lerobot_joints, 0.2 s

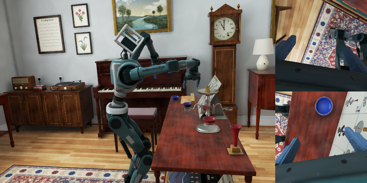R joints 101 21 -100 70 -62 76 124, 540 -37 211, -8 34 -94, 98 21 -1, 104. L joints 153 -16 132 127 40 53 -72, 299 379 244, 0 -1 -100, -6 -100 1, 110. Torso joints 387. Base. Camera 50 -1879 592, 3 98 -21, 100 -4 -6
{"right_j1.pos": 100.6, "right_j2.pos": 20.6, "right_j3.pos": -99.8, "right_j4.pos": 70.1, "right_j5.pos": -61.6, "right_j6.pos": 76.2, "right_j7.pos": 124.1, "right_grip.pos": 94, "left_j1.pos": 152.9, "left_j2.pos": -16.3, "left_j3.pos": 132.0, "left_j4.pos": 127.4, "left_j5.pos": 39.9, "left_j6.pos": 52.8, "left_j7.pos": -72.3, "left_grip.pos": 100, "t1.pos": 386.5, "forward.pos": 0.0, "left.pos": 0.0, "turn_left.pos": 0.0}

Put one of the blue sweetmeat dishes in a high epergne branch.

{"right_j1.pos": 95.3, "right_j2.pos": 13.4, "right_j3.pos": -100.6, "right_j4.pos": 63.8, "right_j5.pos": -63.3, "right_j6.pos": 73.4, "right_j7.pos": 119.9, "right_grip.pos": 94, "left_j1.pos": 152.9, "left_j2.pos": -16.3, "left_j3.pos": 132.0, "left_j4.pos": 127.4, "left_j5.pos": 39.8, "left_j6.pos": 52.8, "left_j7.pos": -72.3, "left_grip.pos": 100, "t1.pos": 386.6, "forward.pos": 0.0, "left.pos": 0.1, "turn_left.pos": 0.0}
